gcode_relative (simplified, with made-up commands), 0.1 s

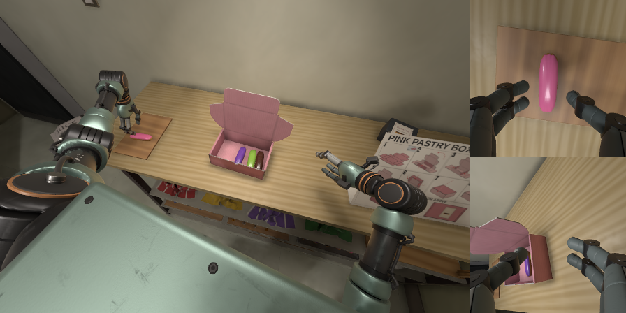R 544 -115 180, 59 54 -59, -7 -70 -71, 49, tips 0 -34 146, 12 32 146, -12 32 146. L 458 695 91, -7 13 -99, 97 26 -4, 47, tips 0 33 145, 12 -31 146, -12 -31 146. Base. Camera 118 31 696, 52 23 -83, 41 -91 0

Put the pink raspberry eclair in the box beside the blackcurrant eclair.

T1 G91 G1 X0.0 Y0.0 Z0.0 A0.0 B0.0 C0.0 S49.9
T2 G91 G1 X0.2 Y0.0 Z-4.6 A0.0 B0.0 C0.0 S47.2
